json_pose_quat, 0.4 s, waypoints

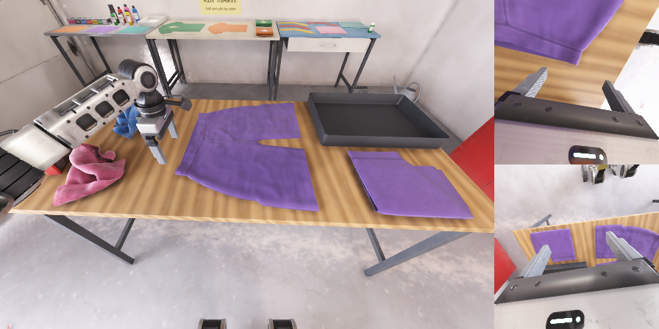R 276 -323 417, 0 0 -100, -6 100 0, 105. L 535 240 139, 0 0 -100, -100 3 0, 105. Base. Head 0 48. Camera 119 0 520, 67 0 -74, 0 -100 0
{"right": {"position": [0.276, -0.323, 0.417], "rotation": [0.001, 0.029, -1.000, 0.000], "gripper": 0.105}, "left": {"position": [0.535, 0.240, 0.139], "rotation": [0.000, -0.695, 0.719, 0.000], "gripper": 0.105}, "base": [0.000, 0.000, 0.000], "head": [0.001, 0.839]}

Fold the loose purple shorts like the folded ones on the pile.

{"right": {"position": [0.291, -0.308, 0.376], "rotation": [0.001, 0.115, -0.993, 0.000], "gripper": 0.098}, "left": {"position": [0.536, 0.239, 0.129], "rotation": [-0.001, -0.695, 0.719, 0.000], "gripper": 0.098}}
